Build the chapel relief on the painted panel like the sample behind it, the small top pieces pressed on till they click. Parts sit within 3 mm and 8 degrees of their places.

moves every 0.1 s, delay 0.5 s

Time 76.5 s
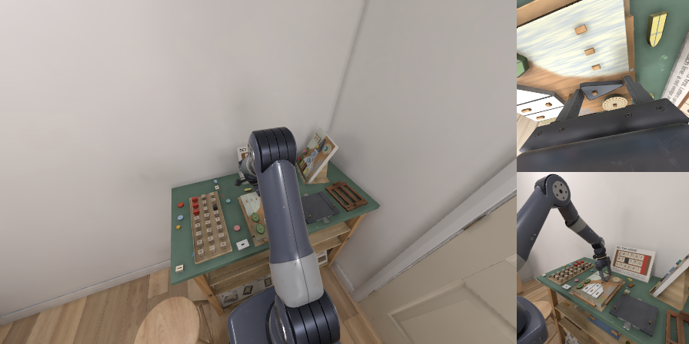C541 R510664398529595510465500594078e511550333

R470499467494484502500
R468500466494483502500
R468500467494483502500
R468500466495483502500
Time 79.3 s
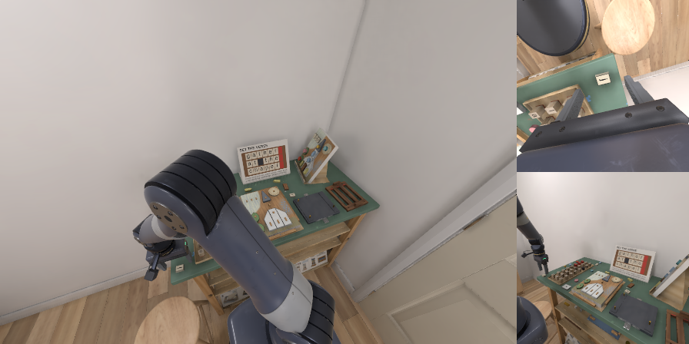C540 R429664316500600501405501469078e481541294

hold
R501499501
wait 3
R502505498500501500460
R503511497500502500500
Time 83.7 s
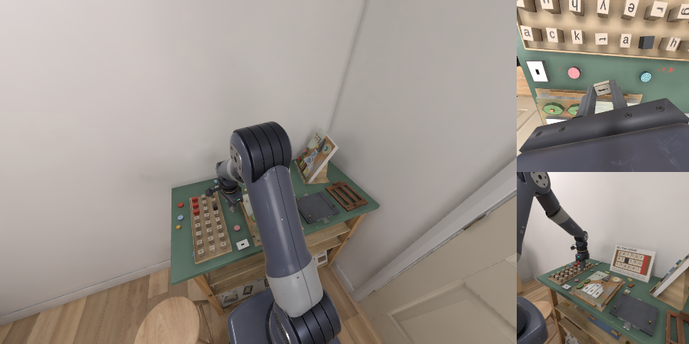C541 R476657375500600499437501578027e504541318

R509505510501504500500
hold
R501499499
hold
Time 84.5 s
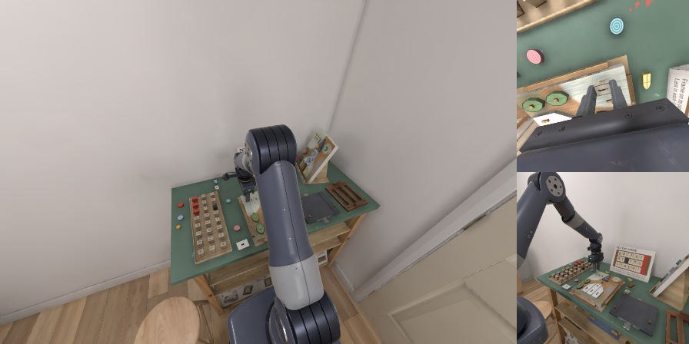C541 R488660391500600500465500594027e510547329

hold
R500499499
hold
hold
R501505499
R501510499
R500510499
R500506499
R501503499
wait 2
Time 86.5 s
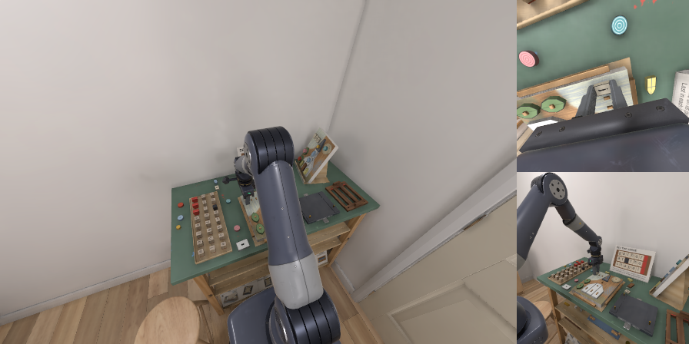C541 R488664391500600500465500594027e509549331

R501496499
hold
hold
hold
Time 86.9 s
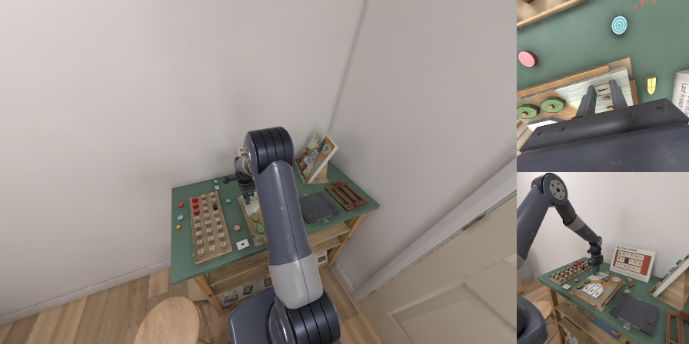C540 R488665391500600500465500594027e509549332

R501498499500500500510
hold
hold
hold
R500495500
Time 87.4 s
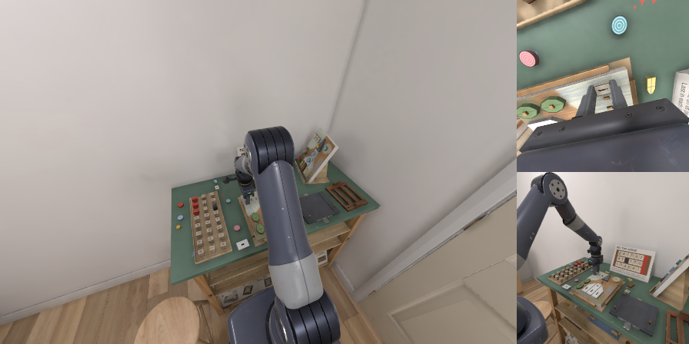C541 R488664391500600500465500594027e509549331

R500486500
R493482504
R480485513
R469491520
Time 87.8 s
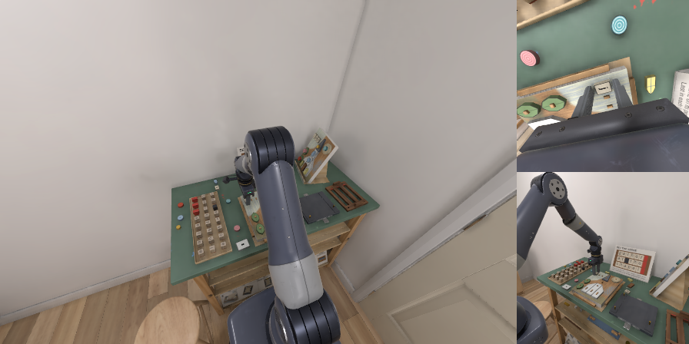C541 R488664391500600500465500594037e509548331

R463496525
R461499526
R460500526
R460500526
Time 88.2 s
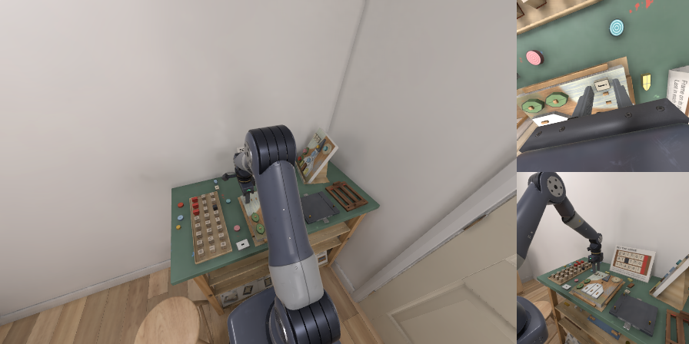C541 R487659392500600500465500594037e509547329

R461500526
R462503525
R466508523
R474514517501499501500
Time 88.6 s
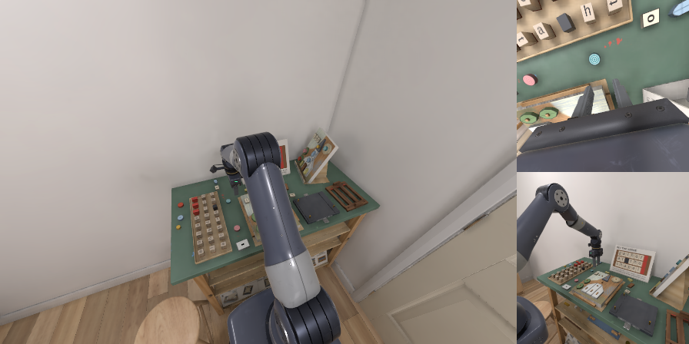C541 R472657402500600500465501594037e501555335

R484521511
R491518506
R497508502
hold
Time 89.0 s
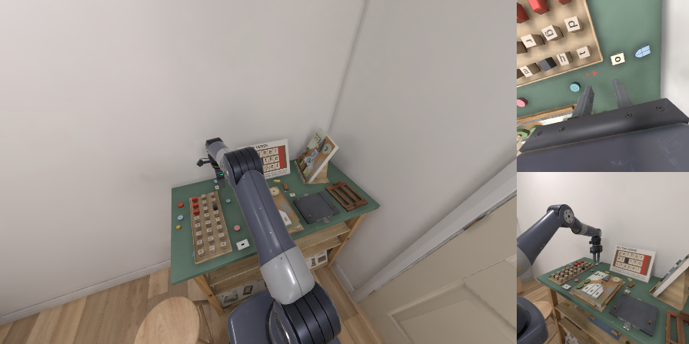C541 R454658414501600499465501594037e492572343

hold
hold
hold
R501505499
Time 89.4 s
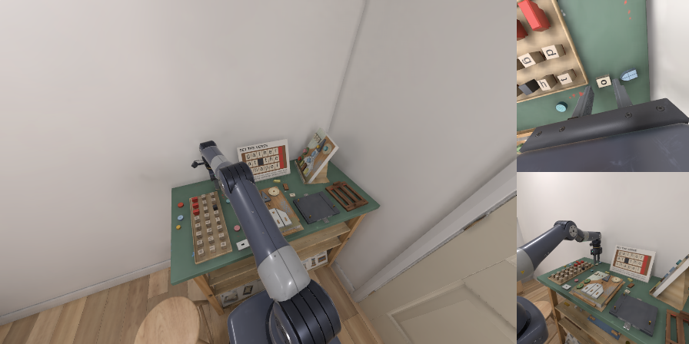C541 R446665419500600500464500593037e487587347

R501511499
R500512499
R500509500
R501505500
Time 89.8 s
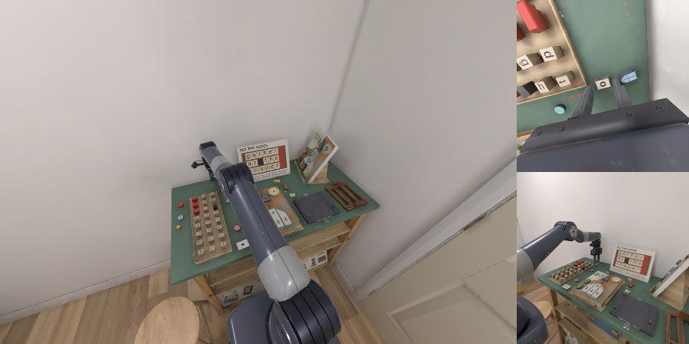C541 R445666419500600500464500593037e486587347

hold
R501499499
hold
R501499499500500500463
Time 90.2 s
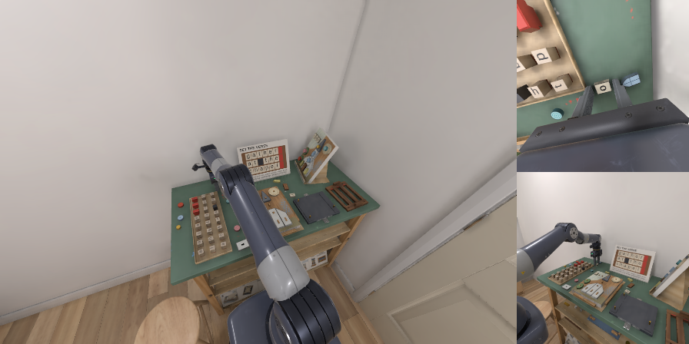C541 R445670419500600500464500593037e486589348

hold
hold
hold
R501498499
R501490499
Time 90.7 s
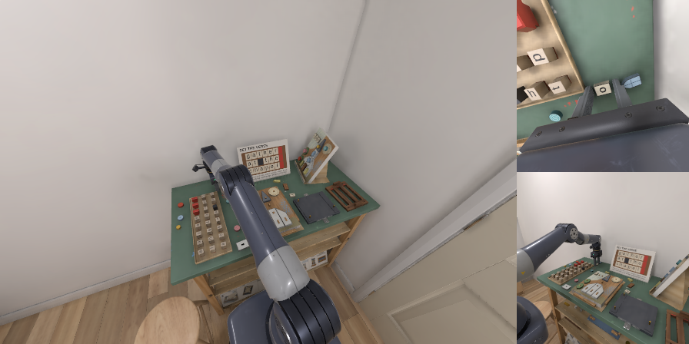C541 R445671419500600500464500593037e486589348

R502480499
R508472495500501500500
R515471492500503500500
R514479493500509500500
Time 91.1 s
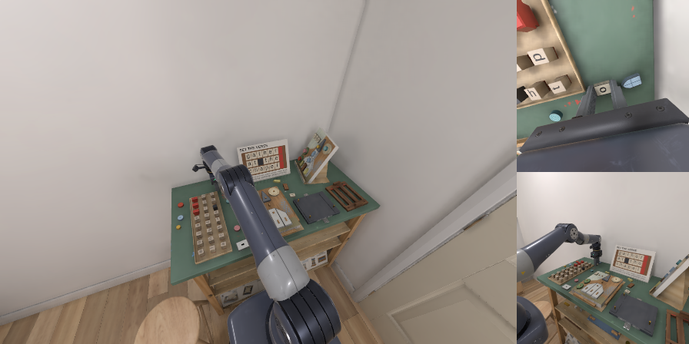C541 R445671419500600500464500593028e486589348

R509490495499515500500
R507497496499518500500
R507497497500518500500
R507497496500518500500
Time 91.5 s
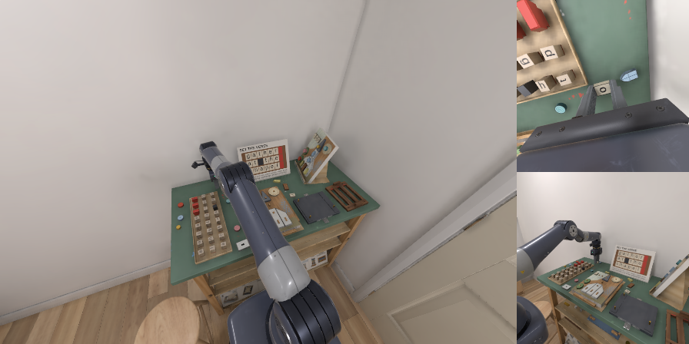C541 R447664418500600500465500594027e487584347

R507497496500519500500
R508497495500518500500
R509498495500518500500
R509498495500518500500
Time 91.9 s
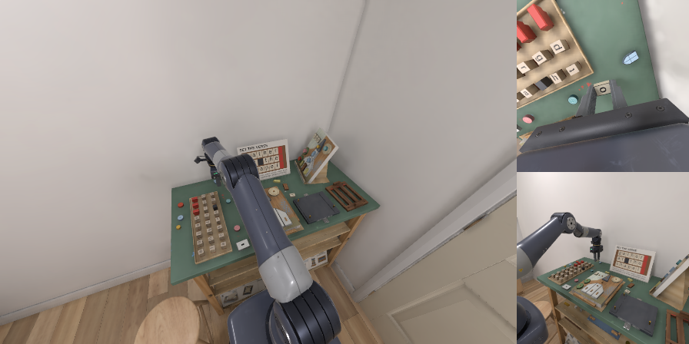C541 R451658416500600500484500599027e490576345

R509498495500518500500
R509498495500518500500
R509498495500518500500
R510499494500518500500
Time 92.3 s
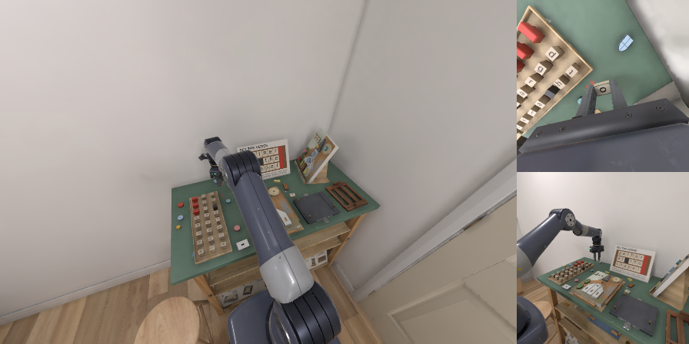C541 R454658415500600500512500599027e492572343

R511499494500518500500
R511499494500518500500
R511499494500518500500
R510499494500518500500
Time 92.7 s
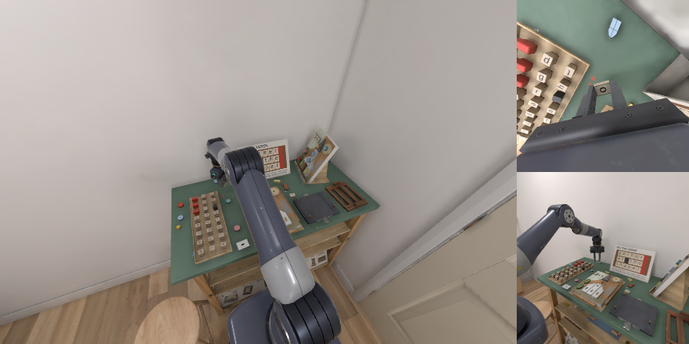C541 R457657413500600500539500592027e494569342

R511499494500518500500
R511499494500518500500
R511499494500518500500
R510499494500518500500
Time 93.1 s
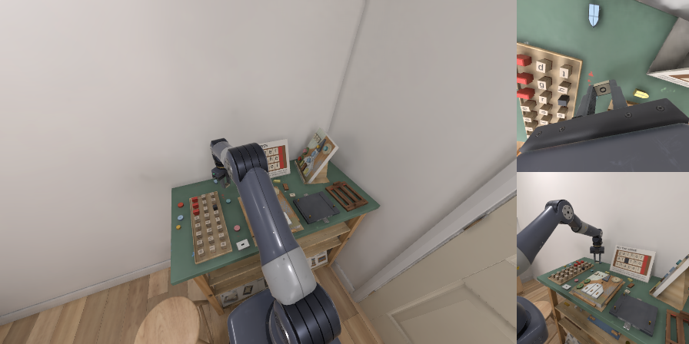C541 R462657410500600500563500577027e496565340

R510499494500518500500
R511499494500518500500
R511500494500518500500
R510499494500518500500
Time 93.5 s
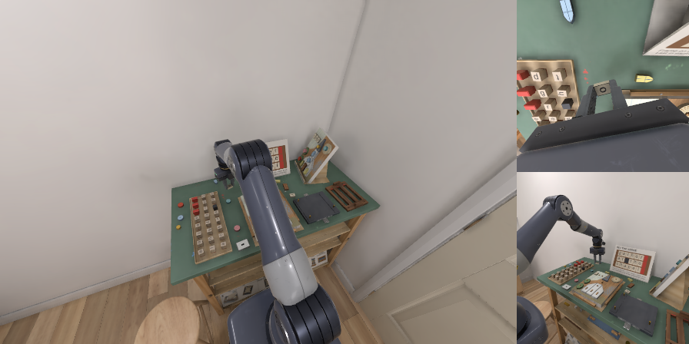C541 R466657408500600500582500557027e498561339

R510499494500518500500
R511499494500518500500
R511499494500518500500
R511499494500518500500
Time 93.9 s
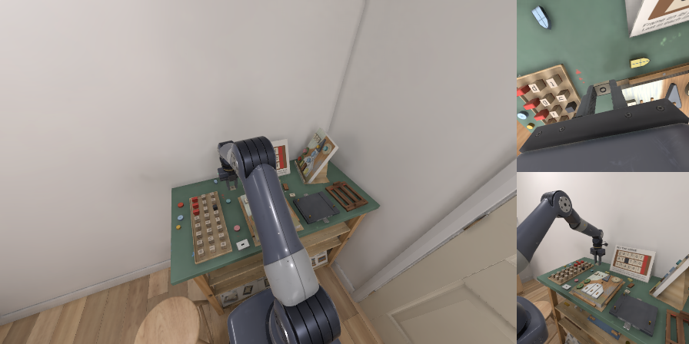C541 R470657406500600500595500532027e501558337

R511499494500518499500
R511499494500518499500
R510499494500518500500
R510499494501518500500
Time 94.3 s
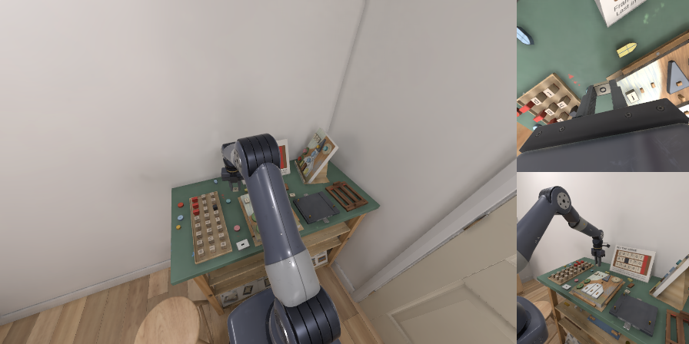C541 R475657403500600500600500505027e503555336

R510499494501518500500
R510499494500518500500
R510499495500518500500
R510500495500518500500
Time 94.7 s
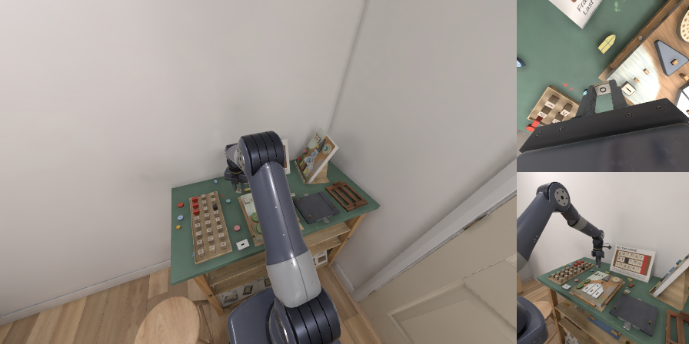C541 R479657401501600500597499477027e505553334

R509500495500518500500
R508500495500518500500
R508500495500518500500
R508500495500518500500
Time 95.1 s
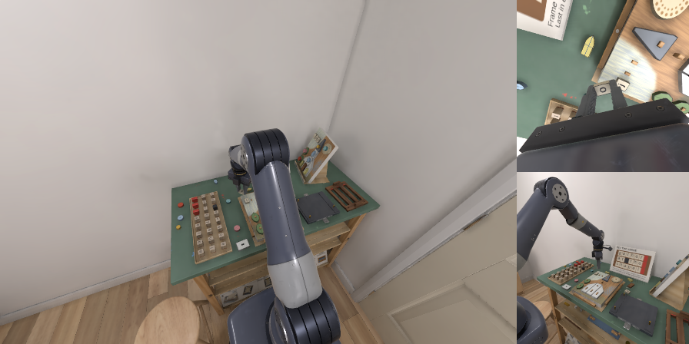C541 R483657399500600500587500451027e507551333

R507500496500519500500
R506500496500518500500
R508501496500517500500
R511504494500513500500
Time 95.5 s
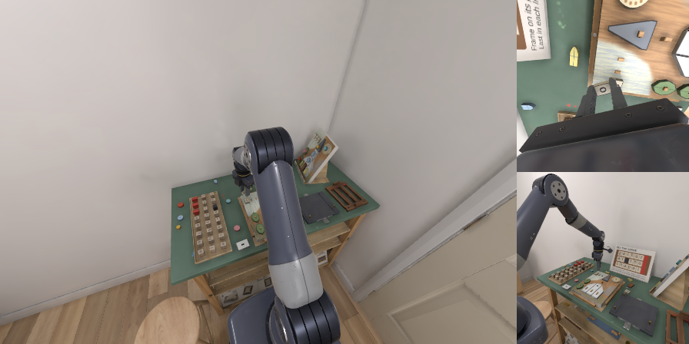C541 R487657397500600500570500429027e509549331

R514507492500508500500
R510504494
hold
hold
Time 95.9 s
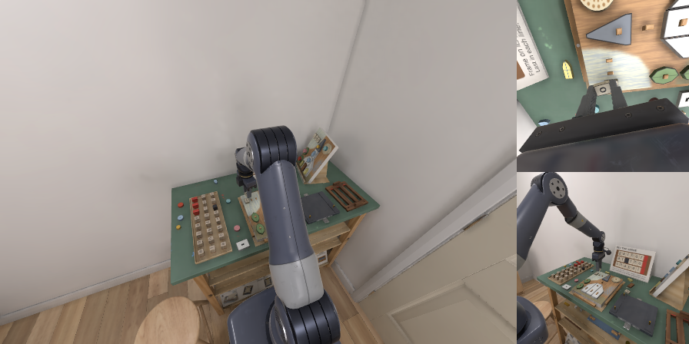C541 R490658395500600500547499412027e510548331

R500500499
hold
hold
R501505500
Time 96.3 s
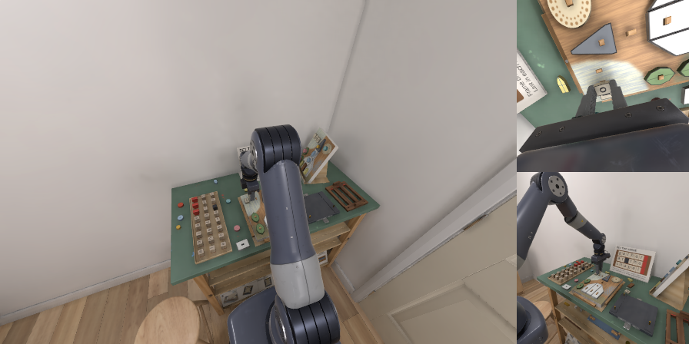C541 R494660393500600499535499406027e512547330

R502510499
R501510499
R501506499
R500503500
hold
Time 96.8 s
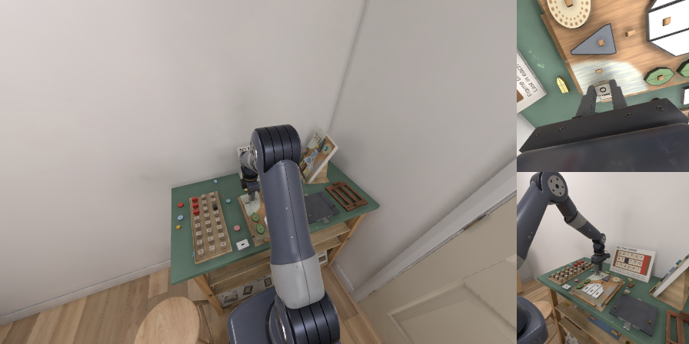C541 R494660393500600500535499406027e512547330

hold
R501499499
hold
R501501499
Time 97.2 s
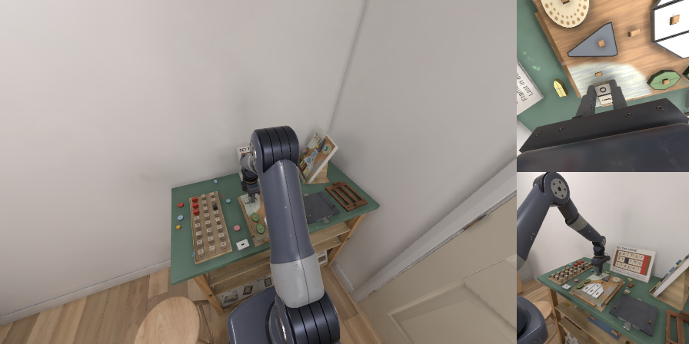C541 R494664393500600500535499406027e512549332

R500504499
R500507499
R500509499
R501509499
R501508499
R500503499500501500500
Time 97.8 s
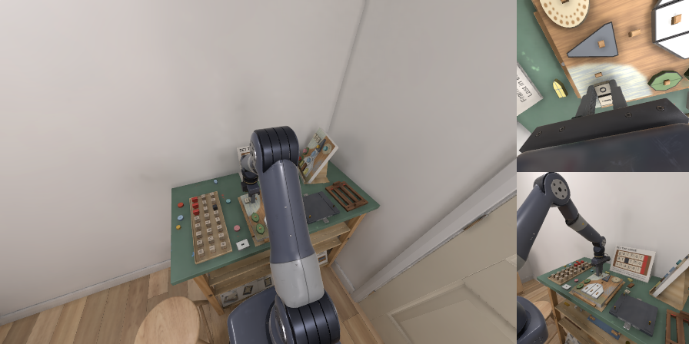C541 R495664393500600500535500406027e512549332

R500498499
R500497499
hold
R501497499
hold
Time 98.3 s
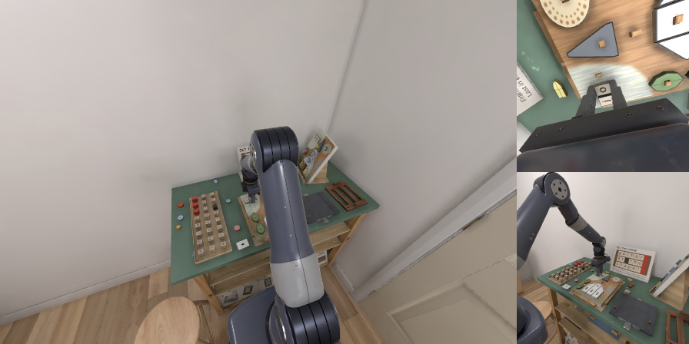C540 R494665394500600500536500407027e512549333

R501498499500500500510
hold
hold
hold
R500498499
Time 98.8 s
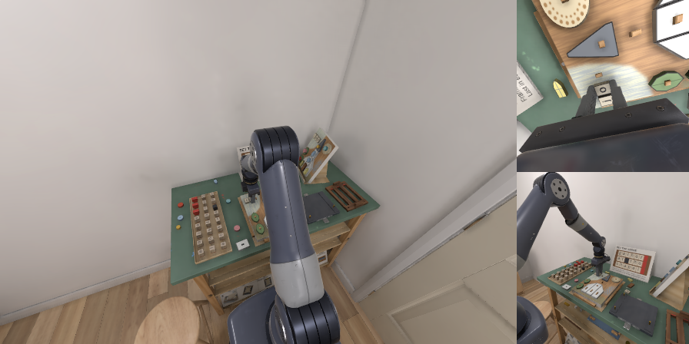C541 R495664393500600500535500406027e512549332

R500490499
R502483499
R509483501500495500500
R517488503500489500500
R522493505500485500500
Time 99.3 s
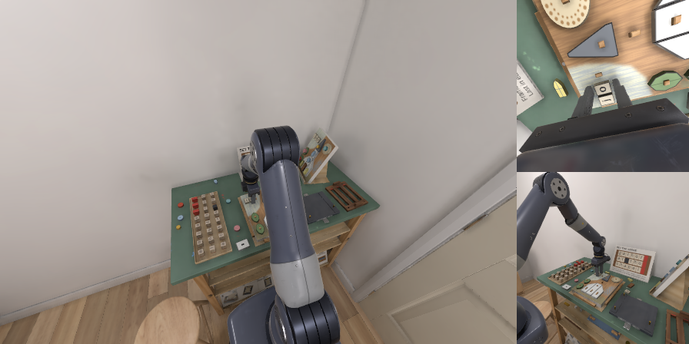C541 R495664393500600500535500406037e512549332

R523497505500482500500
R524499505500481500500
R525500505500482500500
R526500505500482500500
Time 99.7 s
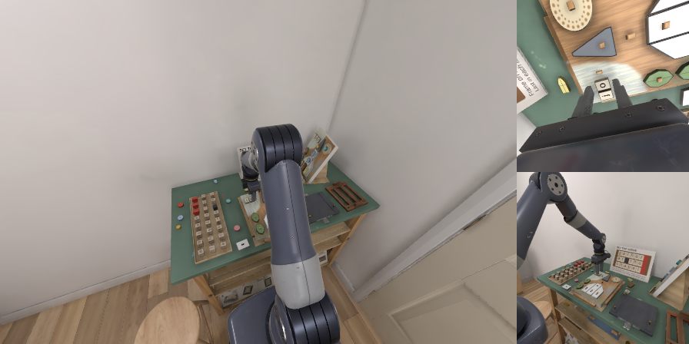C541 R496659393500600500538500407037e513546330

R526499505500481500500
R525499505500481500500
R526500505500481500500
R525500506500482499500
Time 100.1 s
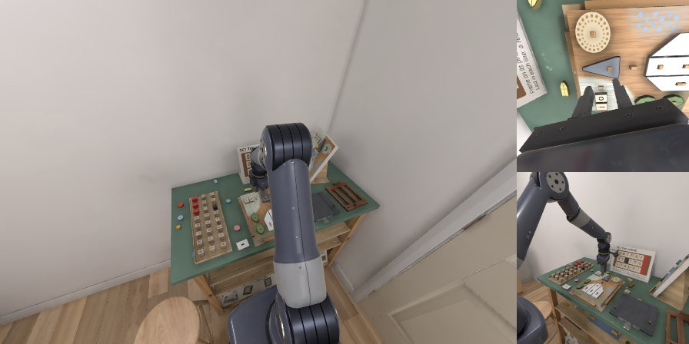C541 R506657396500600500561500421037e518546330

R526499506500482499500
R525499505500481500500
R525499505500481500500
R525500505500482500500
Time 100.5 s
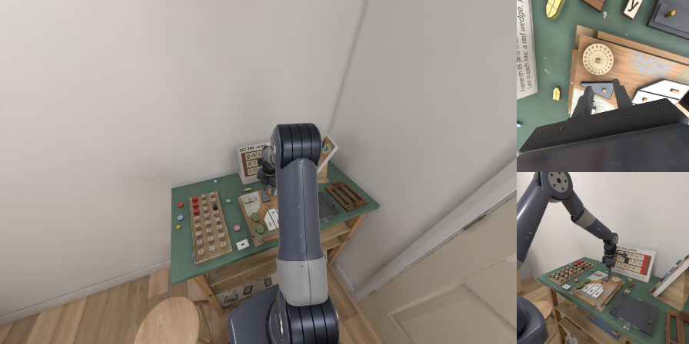C541 R517657398500600500581500441037e523546331

R525501505500482500500
R522501505500481500500
R520503504500481500500
R518504503500482500500
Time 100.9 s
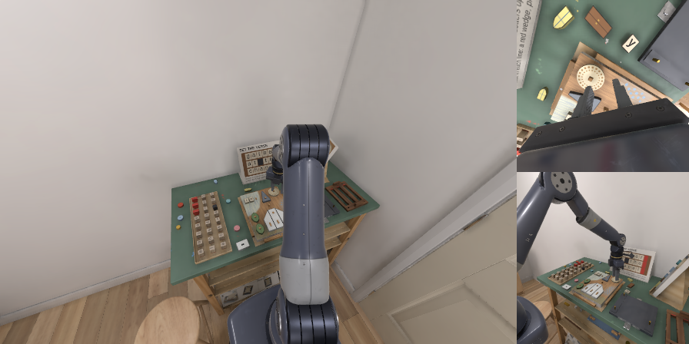C541 R528657401500600500594500466037e529547333

R517507503500484500500
R516516503500490500500
R513522503
R508515501
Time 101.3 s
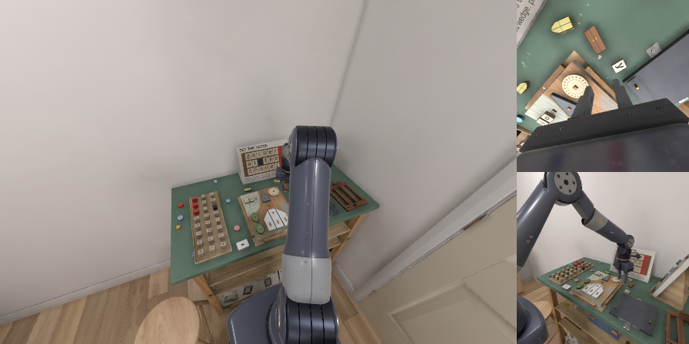C541 R538657404500600500600500494037e534549335

hold
R500500499
hold
hold
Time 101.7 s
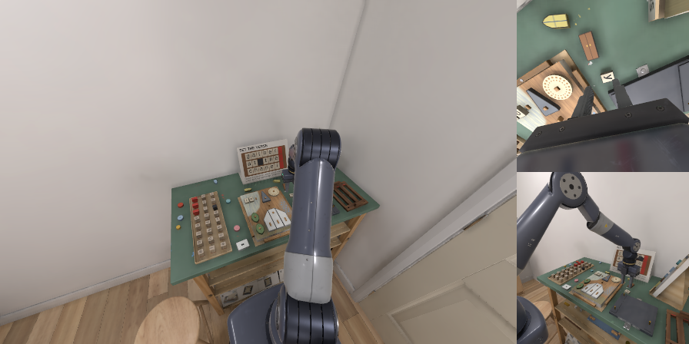C541 R546662405499600499599501517037e538553338

hold
R500505499
R500510500
R500511500
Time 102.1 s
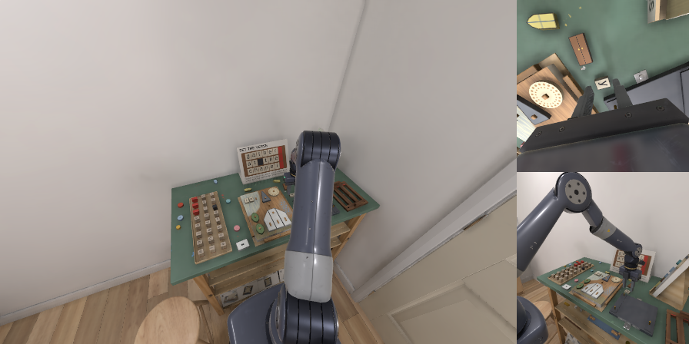C541 R548666406499600499599501517037e539555339

R500509499
R500506499
hold
hold
hold
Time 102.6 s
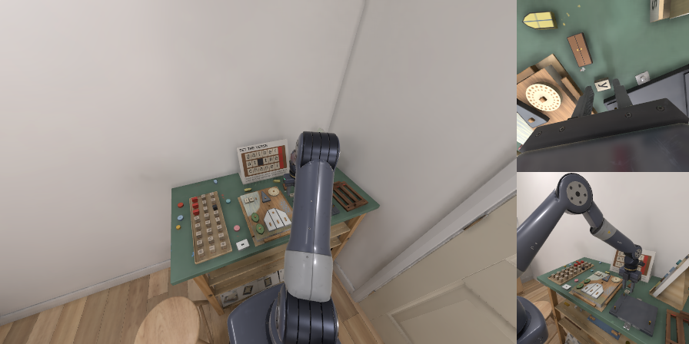C541 R548668406500600499599501517037e539556341

R500499499501500500463
hold
hold
hold
